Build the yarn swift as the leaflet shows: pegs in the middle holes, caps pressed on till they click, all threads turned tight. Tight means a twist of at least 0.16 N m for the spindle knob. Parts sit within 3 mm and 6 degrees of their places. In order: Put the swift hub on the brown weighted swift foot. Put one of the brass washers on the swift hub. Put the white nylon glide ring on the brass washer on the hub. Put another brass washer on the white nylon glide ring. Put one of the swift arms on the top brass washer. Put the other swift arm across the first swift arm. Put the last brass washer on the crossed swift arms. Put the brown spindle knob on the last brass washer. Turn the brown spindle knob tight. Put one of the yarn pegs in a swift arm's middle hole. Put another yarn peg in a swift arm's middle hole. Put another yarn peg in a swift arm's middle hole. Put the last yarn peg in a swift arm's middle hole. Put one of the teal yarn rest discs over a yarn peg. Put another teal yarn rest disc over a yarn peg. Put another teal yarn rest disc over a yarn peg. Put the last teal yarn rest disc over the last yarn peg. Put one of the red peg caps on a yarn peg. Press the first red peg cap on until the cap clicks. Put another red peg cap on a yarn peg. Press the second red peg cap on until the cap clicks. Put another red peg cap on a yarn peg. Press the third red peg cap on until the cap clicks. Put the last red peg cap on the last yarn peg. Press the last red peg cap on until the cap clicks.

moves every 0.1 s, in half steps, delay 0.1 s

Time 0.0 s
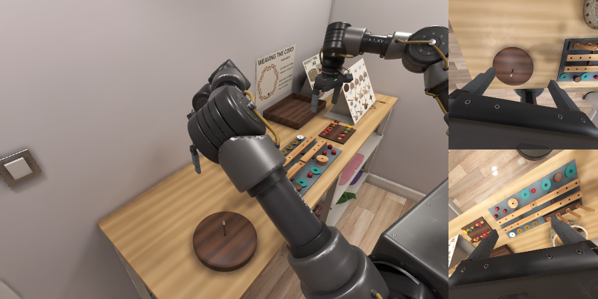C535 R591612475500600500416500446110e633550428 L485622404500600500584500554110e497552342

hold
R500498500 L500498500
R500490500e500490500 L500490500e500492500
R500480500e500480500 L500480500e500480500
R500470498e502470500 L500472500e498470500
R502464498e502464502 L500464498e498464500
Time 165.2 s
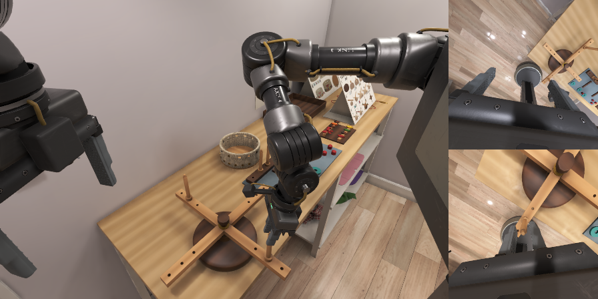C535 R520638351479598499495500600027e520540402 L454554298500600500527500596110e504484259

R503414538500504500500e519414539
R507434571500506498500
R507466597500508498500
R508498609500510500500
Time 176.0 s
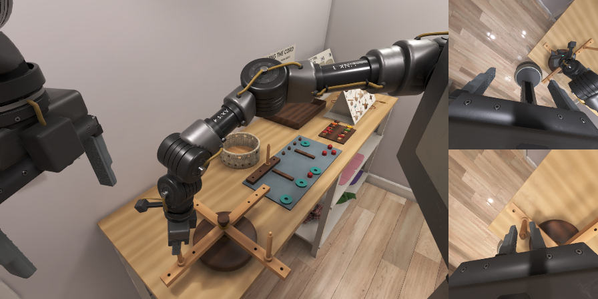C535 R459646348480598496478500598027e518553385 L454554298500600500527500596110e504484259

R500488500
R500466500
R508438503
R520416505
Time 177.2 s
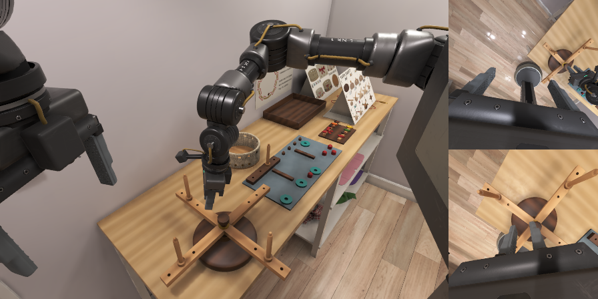C535 R483631376479598498492500600027e528540425 L454554298500600500527500596110e504484259

R559518602500516498500
R559518602500516500500
R559520602500516500500
R559520604500516500500e568506579
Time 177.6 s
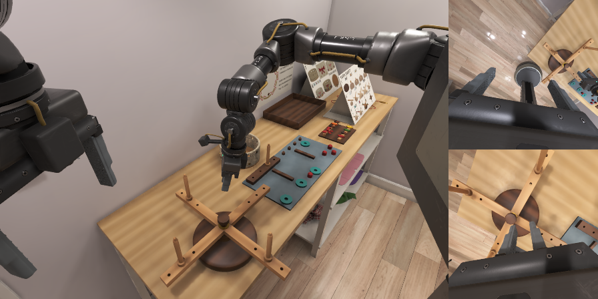C535 R495635398479598501504500600027e541543443 L454554298500600500527500596110e504484259

R557518602500516498500
R557516602500518500500
R559516601500518500500
R559516602500516500500
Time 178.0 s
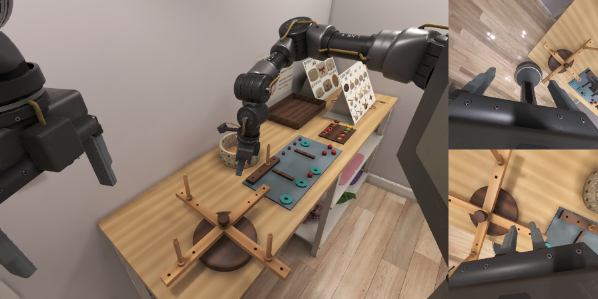C535 R507639419479598503516500599027e557544458 L454554298500600500527500596110e504483258

R559518602500516498500
R559520602502516498500e585504550
R557518600502516500500e587504542
R555516600500516500500e588504534
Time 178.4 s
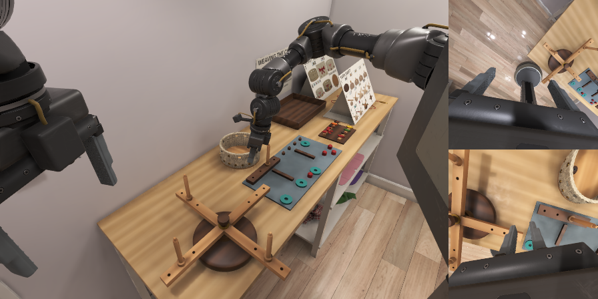C535 R519642440480598506527500596027e575546469 L454554298500600500527500596110e504484259

R557516600500518500500
R559518602500518500500
R557518600500516500500
R555516600500516500500
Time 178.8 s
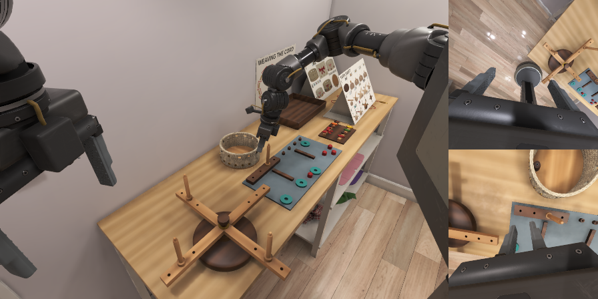C535 R530646461481598508538500592027e593547474 L454554298500600500527500596110e504484259

R548514586502514500500
R538510563502510500500
R521506538500506500500
R509502517
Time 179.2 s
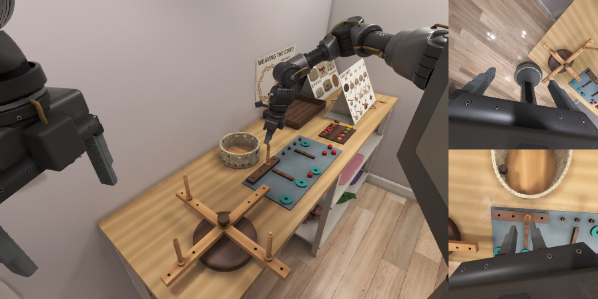C535 R538648475482598509545500589027e603548476 L454554298500600500527500596110e504484259

hold
hold
hold
hold
R500514498
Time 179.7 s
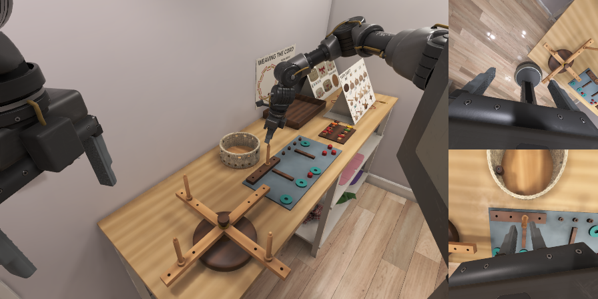C535 R538649475482598509546500589027e603549476 L454554298500600500527500596110e504484259

R500530500
R500540500e482512497
R500542500e480512497
R500540500
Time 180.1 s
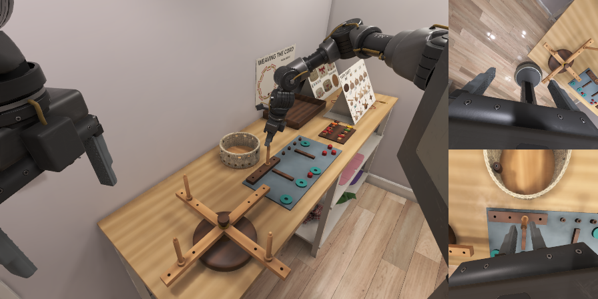C535 R538655475482598509546500589027e600551475 L454554298500600500527500596110e504483258

R500536500
R500526500
R500518500
hold
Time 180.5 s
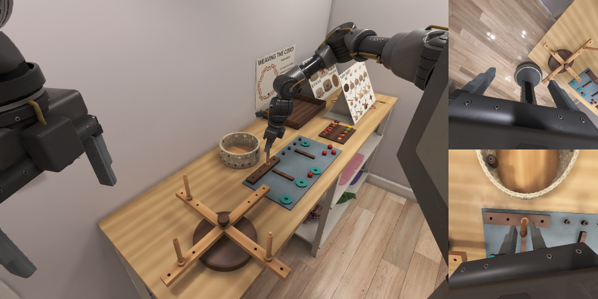C535 R538662475482598509546500589027e598554475 L454554298500600500527500596110e504483258

R500502498
hold
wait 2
R500498500500500500473
hold
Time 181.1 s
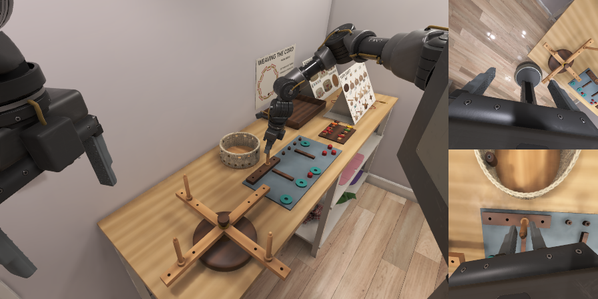C535 R538662475482598509546500589027e598554475 L454554298500600500527500596110e504483258

hold
hold
hold
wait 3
R500482500
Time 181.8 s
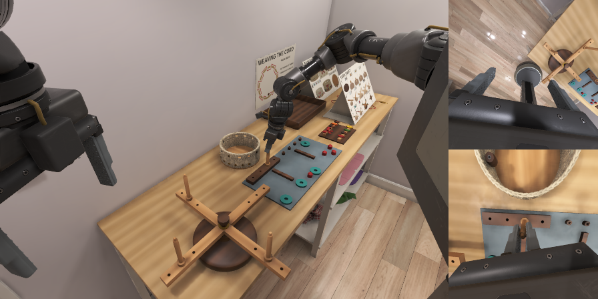C535 R538662475482598509546500589013e598554475 L454554298500600500527500596110e504483258

R500460498
R499440492
R497430482
R489426455
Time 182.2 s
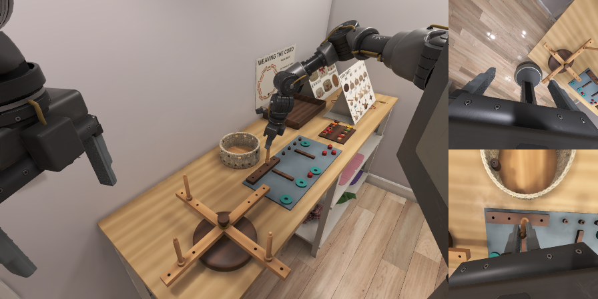C535 R538653474482598509546500589013e601549476 L454554298500600500527500596110e504483258

R481430426
R475448406e454476495
R470466394e433480489
R468478387e417486484
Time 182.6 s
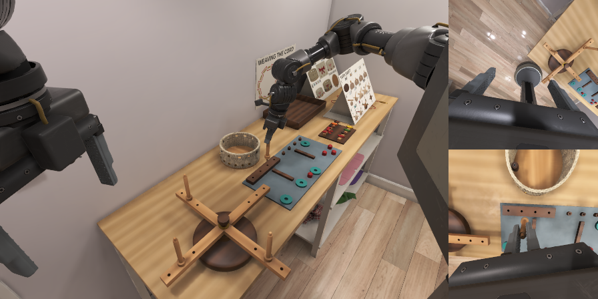C535 R534641459481598509546500589013e594545475 L455554298500600500527500596110e504484259

R470486386e410492475
R472488386e400494471
R472488388e397492460
R470488388e393490450
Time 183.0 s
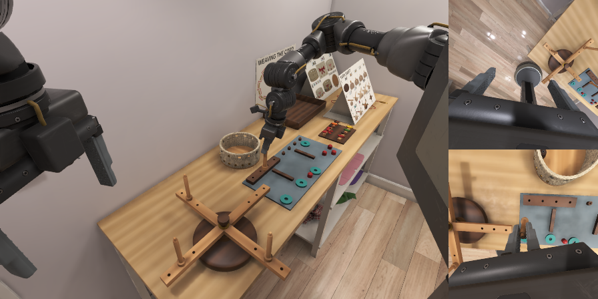C535 R528637436482598509546500589013e575543469 L454554298500600500527500596110e504483259

R471488396
R478490416
R484492441
R494498470
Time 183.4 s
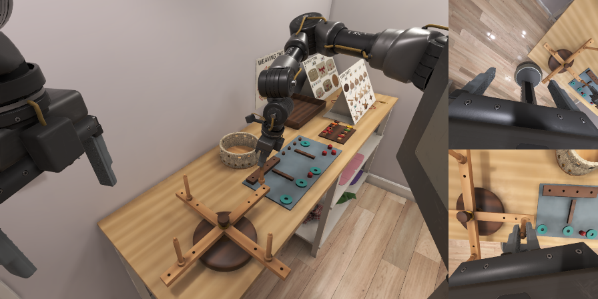C535 R523635416482598510546500589013e557542459 L454554298500600500527500596110e505484259

hold
R502500500
hold
hold
